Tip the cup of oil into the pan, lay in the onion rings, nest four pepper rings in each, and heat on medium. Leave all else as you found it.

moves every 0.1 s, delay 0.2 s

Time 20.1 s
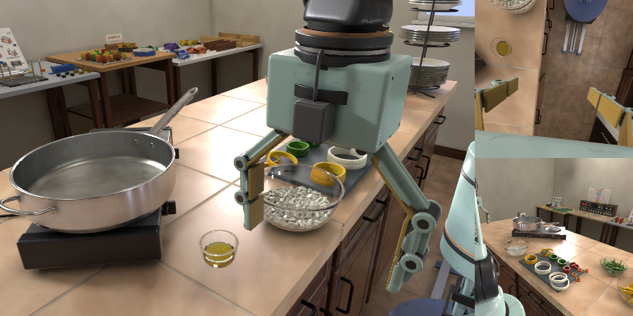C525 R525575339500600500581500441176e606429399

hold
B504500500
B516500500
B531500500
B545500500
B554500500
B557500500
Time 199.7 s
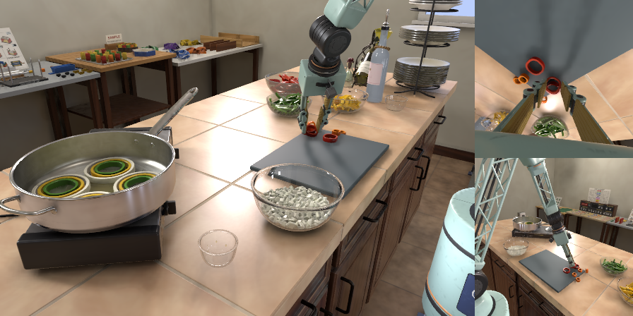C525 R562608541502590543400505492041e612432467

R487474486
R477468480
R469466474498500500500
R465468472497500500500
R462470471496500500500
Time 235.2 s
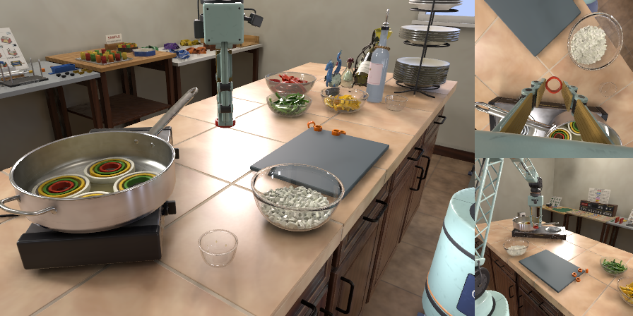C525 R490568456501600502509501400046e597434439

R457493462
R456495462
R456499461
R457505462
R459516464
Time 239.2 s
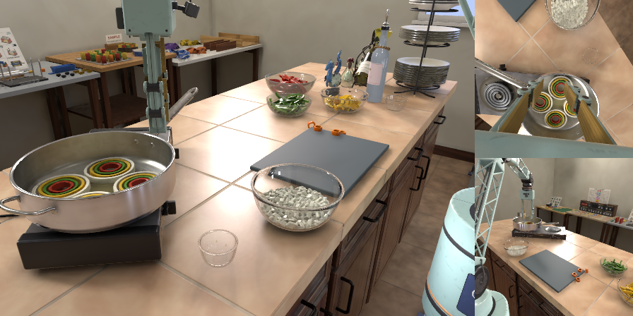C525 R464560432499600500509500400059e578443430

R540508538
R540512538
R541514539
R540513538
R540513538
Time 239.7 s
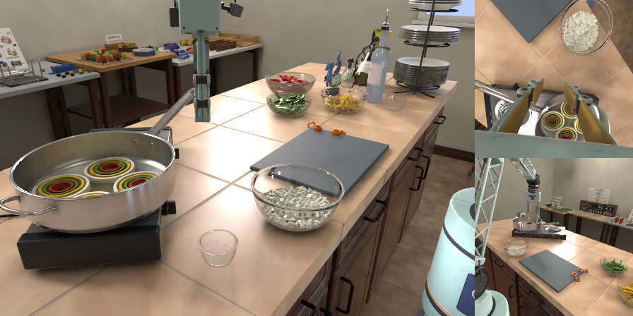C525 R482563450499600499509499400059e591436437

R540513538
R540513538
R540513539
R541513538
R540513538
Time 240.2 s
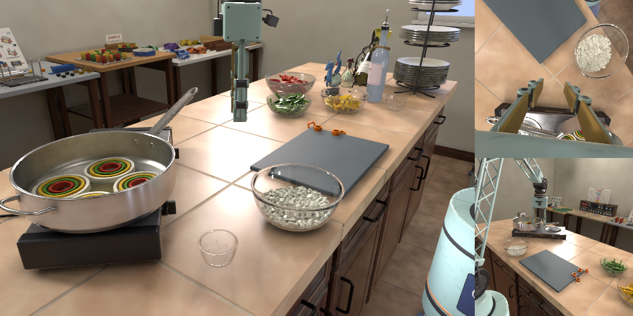C525 R505571471499600499509499400059e606430445

R540513538
R539514538
R540513538
R540513538
R540513539
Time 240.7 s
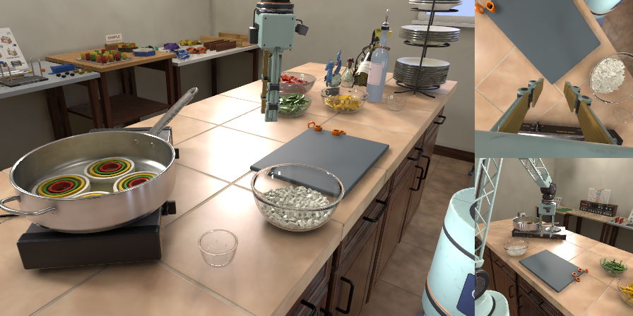C525 R525577491499600499509499400059e616428451

R540513538
R540513538
R540514538
R539513539
R541513538
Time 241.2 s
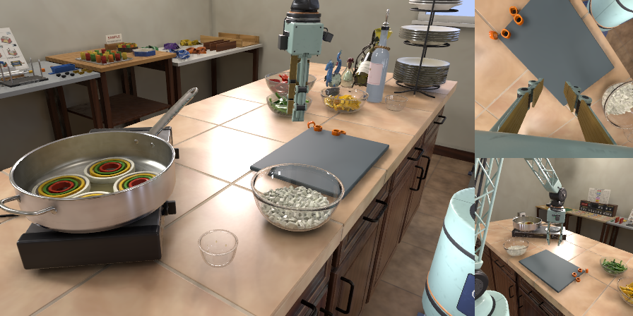C525 R546584510498600498509499400059e623427458

R540513538
R540513538
R540512539
R540511539
R540511538
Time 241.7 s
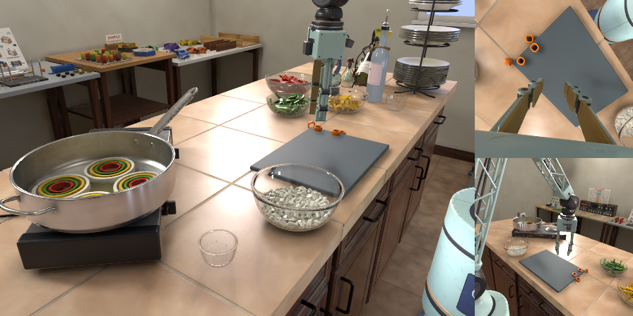C525 R566591530498600498509498400059e628428467

R539512537
R535512533
R524514523
R513515512
R504511505
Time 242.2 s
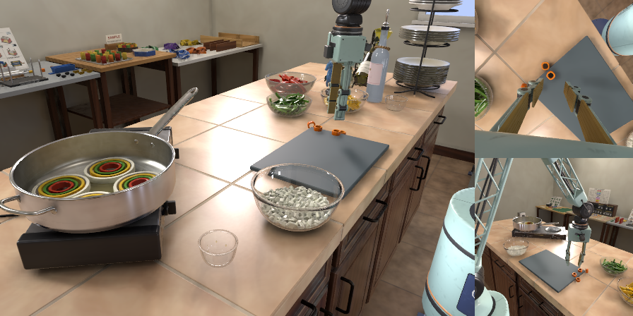C525 R584596546498600498509498400059e632430477

R501505502
hold
hold
R499506500501500500485
R499513500
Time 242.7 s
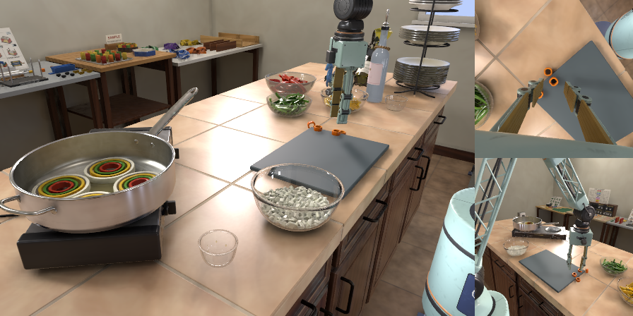C525 R585599547500600500509500400059e631430479

R499520500
R500522500
R500520500500500500500
R500514500
R500507500
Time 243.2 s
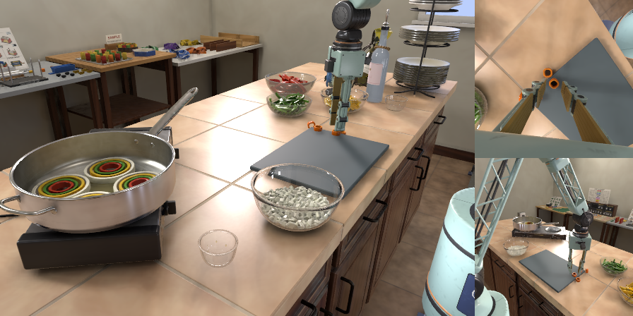C525 R585608547500600500509500400044e628433483

hold
R500500500
hold
R500500500500500500479
R500500500
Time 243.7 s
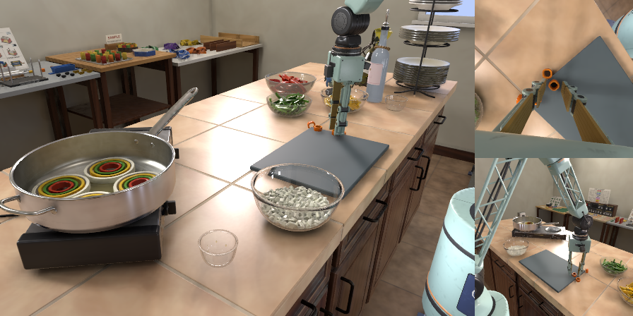C525 R585610547500600500509500400044e626434486

hold
hold
hold
hold
R499499500
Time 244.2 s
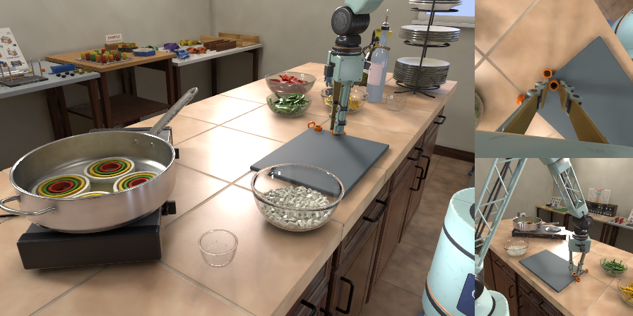C525 R585610547500600500509500400029e626434486

R497492498
R493484494
R482477486
R470475478
R461477471
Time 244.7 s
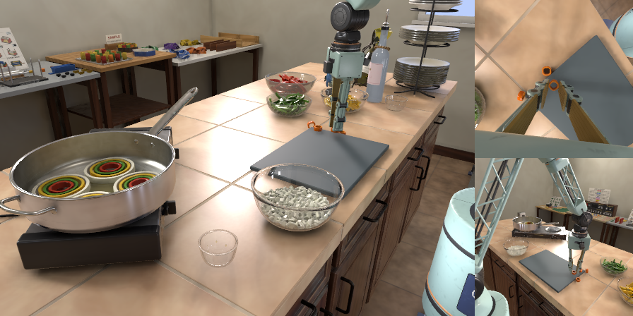C525 R582605545500600501509501400028e627432480

R457481468
R455484467
R455485465
R454487465
R454488465
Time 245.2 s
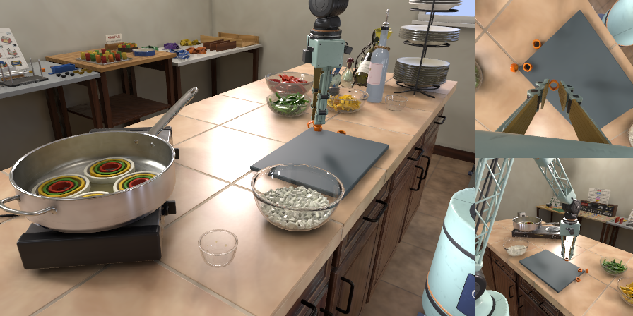C525 R560594529502600502509502400028e622429468

R454489466
R454488466
R454488466
R454488466
R454489466
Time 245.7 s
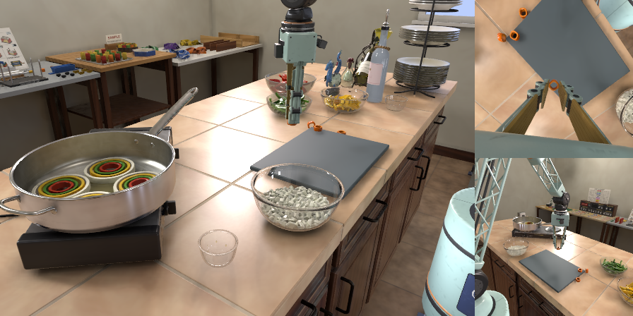C525 R537588511502600502509502400028e614430460

R454489465
R454488465
R453488465
R454489466
R454489466
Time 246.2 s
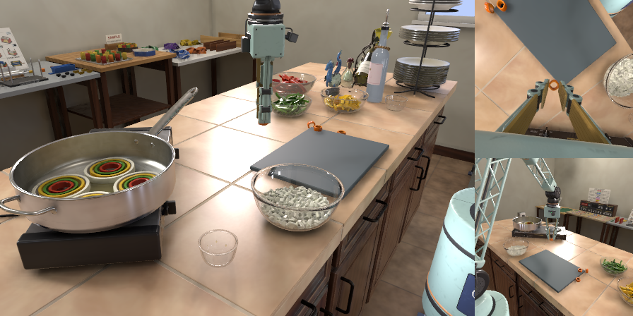C525 R516582495501600502509502400028e606432455

R454488466
R453489466
R454488466
R454489466
R454489466
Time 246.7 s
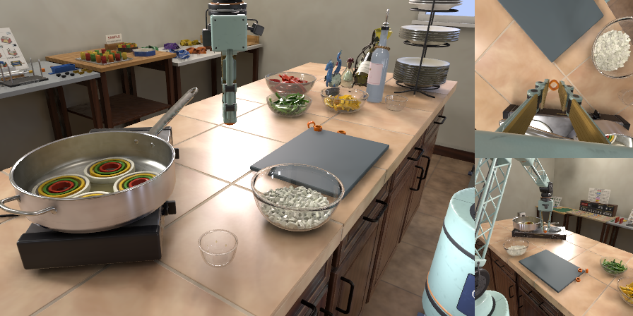C525 R490575476501600501509501400028e591438448

R453489466
R453489466
R453489466
R454492466
R453493466
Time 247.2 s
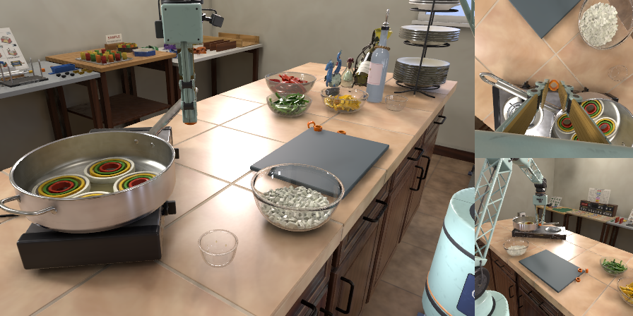C525 R469569460502600501509501400028e579444443

R453496465
R452498465
R452502466
R452506466
R453512466
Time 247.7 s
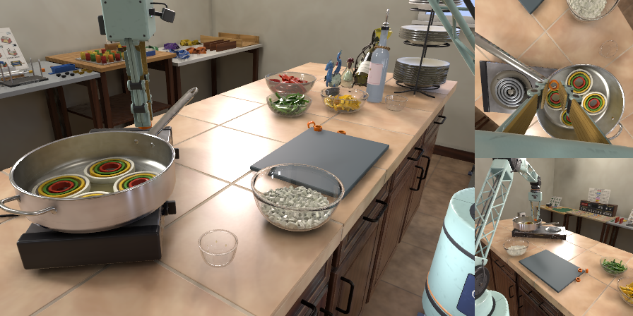C525 R443565441502600501509501400028e557459434

R454517466
R455523468
R456527469
R459530471
R463530474
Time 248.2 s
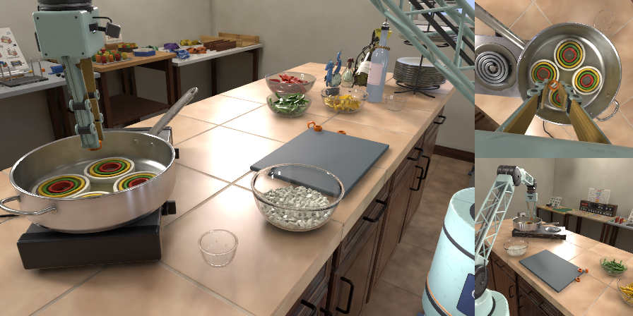C525 R422572425502600501509501400028e540476427

R473527481
R483522490
R492512496
hold
R500501501
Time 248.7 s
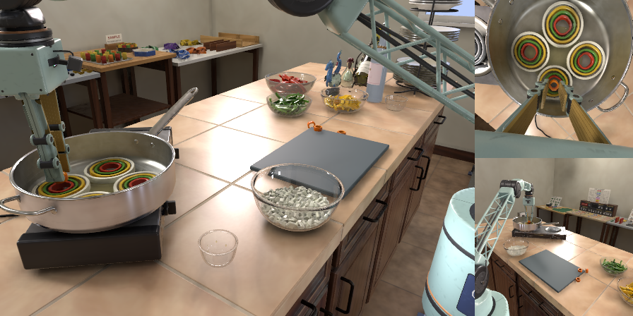C525 R408585415501600501509501400028e525497421

hold
R500502500
R501505500
R501509500
R501511500
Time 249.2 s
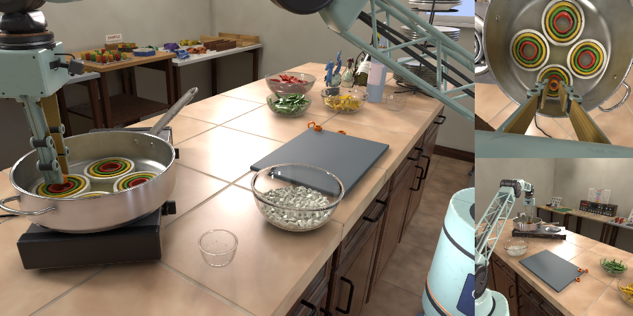C525 R408586415500600500509500400028e526496421

R500510500
R500506500
hold
hold
R500501500
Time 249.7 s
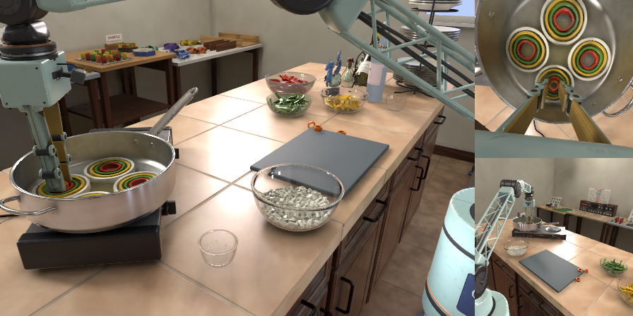C525 R408589415500600500509500400028e526496421

hold
hold
R500501500500500500516
hold
hold
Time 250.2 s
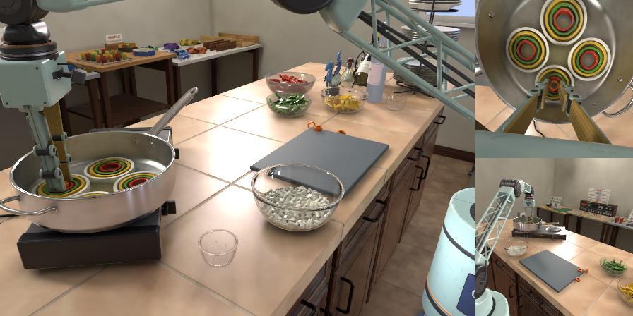C525 R408589415500600500509500400028e526496421

hold
hold
hold
R501497501
R503489502
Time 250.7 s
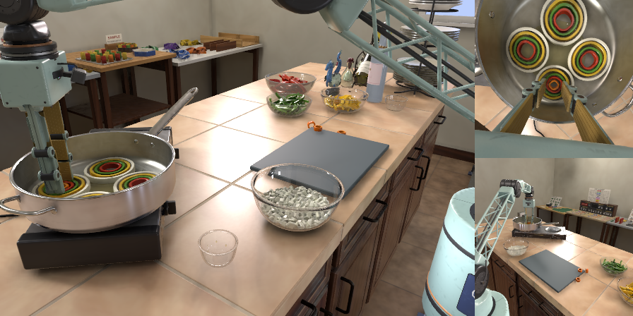C525 R408589415500600500509500400044e526496421

R509476507
R516465515
R525460523500501500500
R530461527500503500500
R536467530500504499500
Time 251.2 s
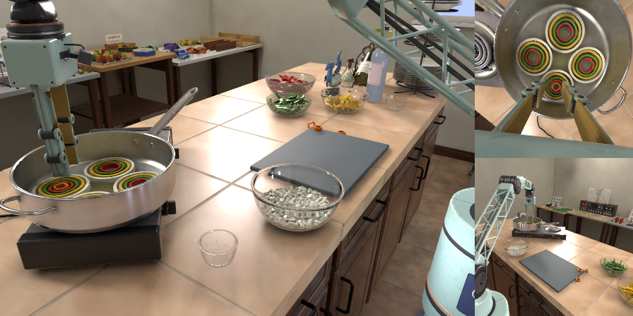C525 R413579419499600500509500400044e530490423

R539475534500504499500
R541483537500505499500
R543488538500506498500
R543492537501506498500
R543496538501506498500
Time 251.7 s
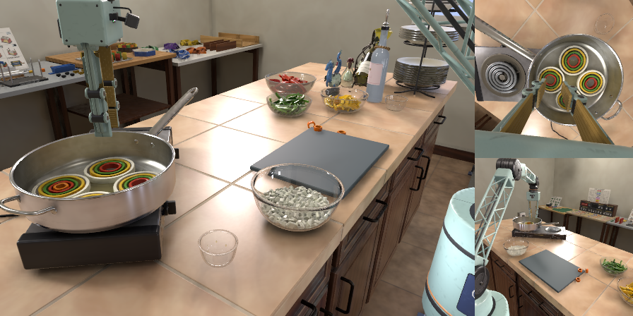C525 R432566436498600500501500400044e549467431

R545497538501506498500
R544499539500506498500
R544501539500506498500
R543501539501506498500
R543502538501506498500
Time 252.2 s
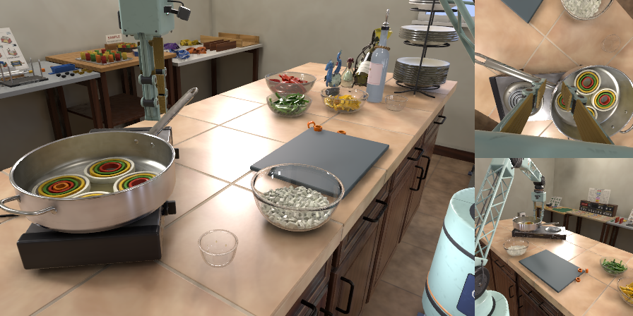C525 R457564458499600499489499401044e571449442

R544501538501506498500
R544501539501507498500
R543501539501507499500
R543502539501506499500
R543502539501506498500
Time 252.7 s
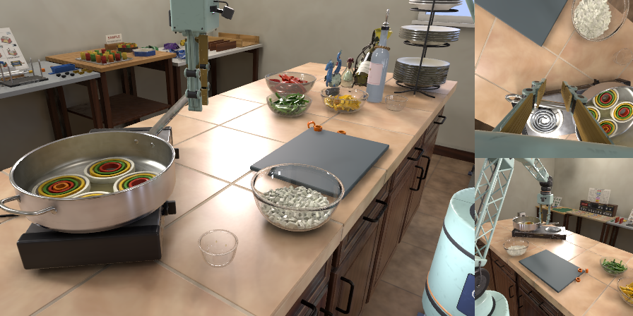C525 R478565475499600499479499402044e584441448

R543501538501506498500
R543502538501506498500
R545503539502506498500
R543505539502506498500
R543506538501506498500
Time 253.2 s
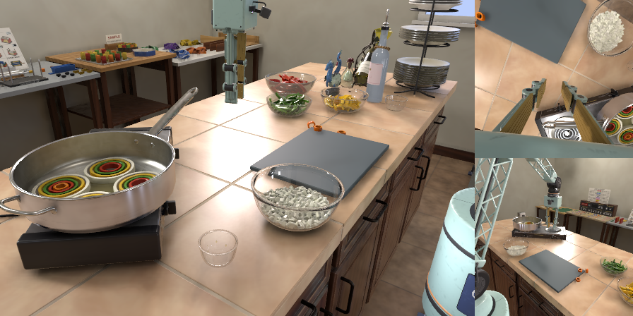C525 R502567497498600499467498405044e602433455

R542508539501506498500
R542510539501506498500
R542512538502506498500
R542514538502506498500
R542515537502506498500
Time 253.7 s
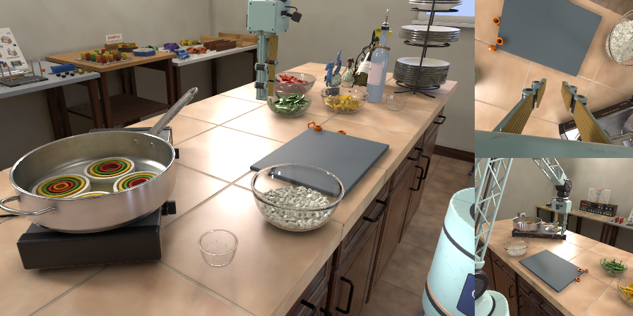C525 R524571516499600499457498410044e613431461

R541517537501506498500
R541518537501506499500
R541520537502506499500
R540522536502506498500
R539523536502505498500
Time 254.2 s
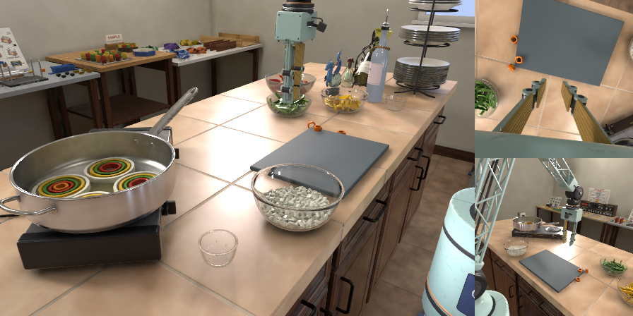C525 R546580535499600498448498415044e620431470

R539525536502503498500
R538525534502502499500
R536526532
R529525526502501498500
R519522519
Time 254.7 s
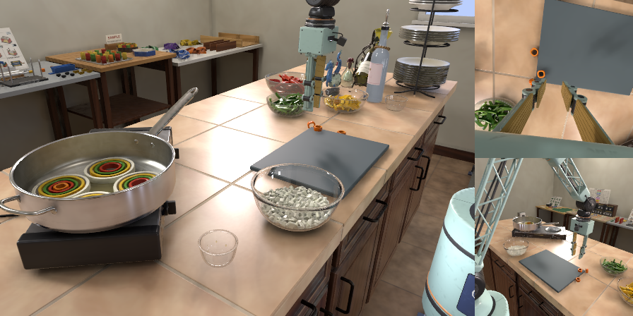C525 R564592551499600498443498418044e622433479

R509516510
hold
hold
hold
hold
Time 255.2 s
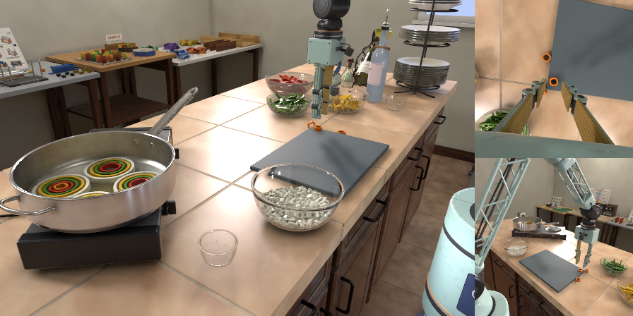C525 R571599557500600500443500418044e622435487

R500507501
R500514501
R499521501
R499521500
R500518501
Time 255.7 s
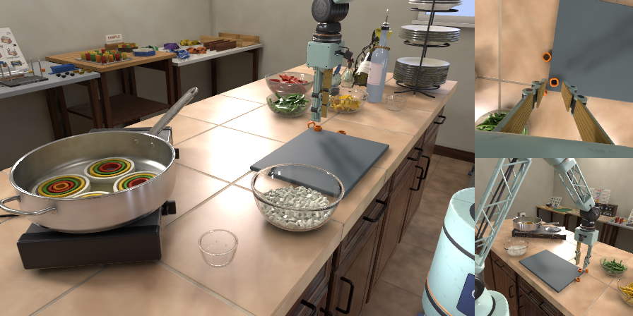C525 R571604558501600500443500418044e620437489

R500514500
R500507500
R500502500
hold
hold
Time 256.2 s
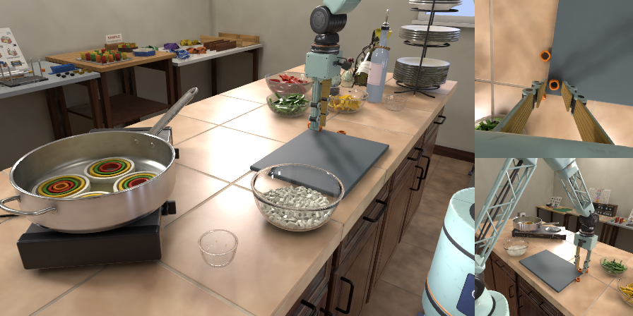C525 R571610558501600500443500418044e618439492

R500500500500500500479
hold
hold
hold
R500499499
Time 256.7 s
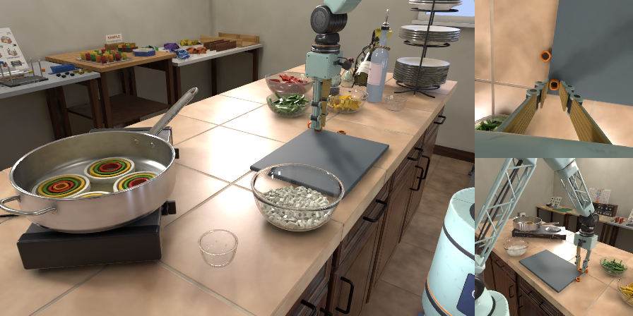C525 R571610558500600500443501418029e618439492

R498493498
R495485494
R486477484
R477473474500499500500
R470474466500498500500
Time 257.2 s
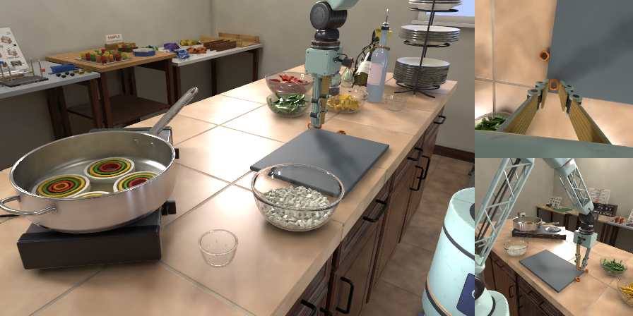C525 R569605555500600501443501418028e619437488

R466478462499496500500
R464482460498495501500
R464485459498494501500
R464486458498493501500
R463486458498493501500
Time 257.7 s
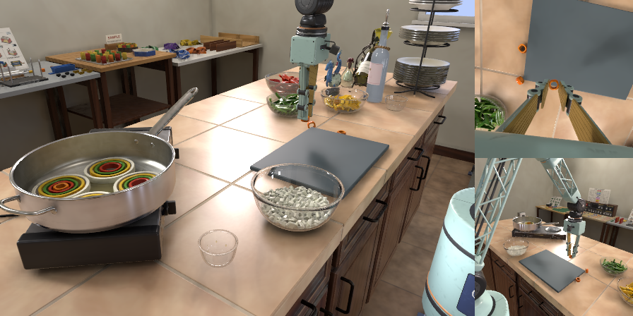C525 R554594538501600502447502415028e618433475

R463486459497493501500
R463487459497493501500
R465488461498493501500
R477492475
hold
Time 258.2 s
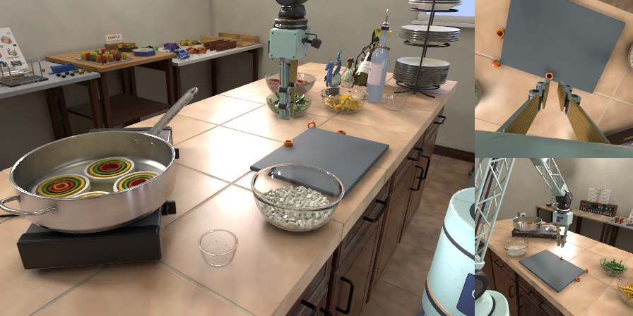C525 R533586515501600502459503409023e612431462

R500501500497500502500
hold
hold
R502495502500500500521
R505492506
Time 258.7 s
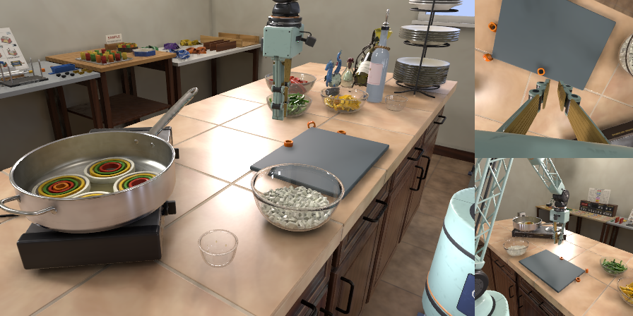C525 R531585512500600501460501408023e612431461

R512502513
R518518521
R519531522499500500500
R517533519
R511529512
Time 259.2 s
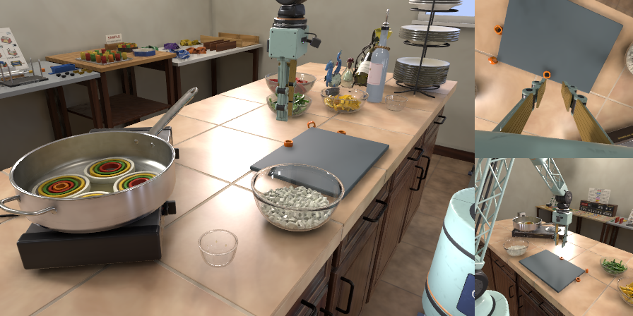C525 R538590519500600500461500408044e612432466

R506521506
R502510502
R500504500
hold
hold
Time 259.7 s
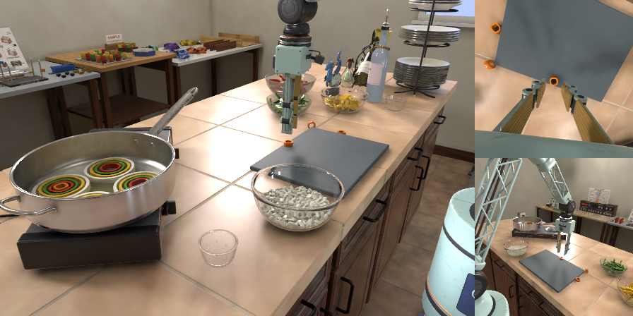C525 R541600523500600499461500408044e609434471

R500506501
R500513500
R500520500
R500521500
R500519501
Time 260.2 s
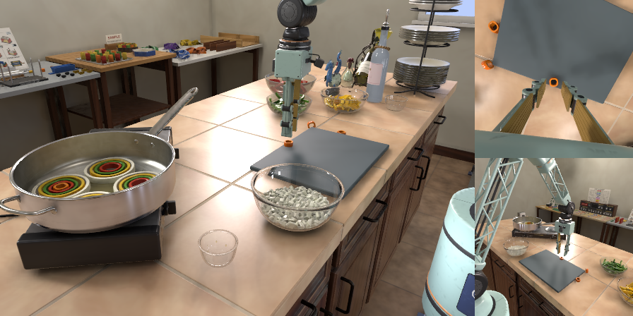C525 R541604523500600500461500408044e607436472

R500514501
R501506500
R500502499
hold
R500500500
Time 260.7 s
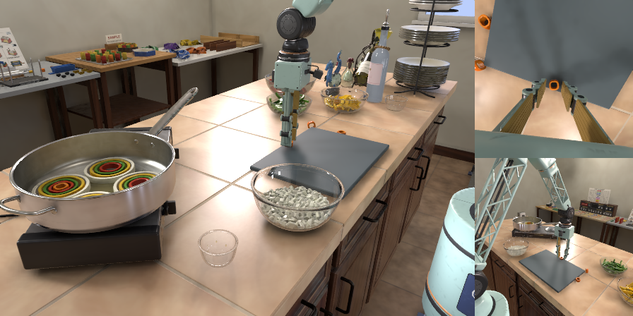C525 R541610523500600500461500408044e603438475

hold
hold
R500500500500500500479
hold
hold
